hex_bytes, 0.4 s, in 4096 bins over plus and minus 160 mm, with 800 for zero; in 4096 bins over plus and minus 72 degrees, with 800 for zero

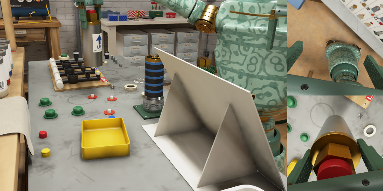R -202 131 1108, 0 100 0, 46 0 89, 76. L 364 125 658, 0 100 0, -76 0 65, 110. Base. Camera 430, 1 36 93, 100 -1 0

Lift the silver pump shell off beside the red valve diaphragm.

AE382DBC07FE80290B67C800800800800800800000800800800
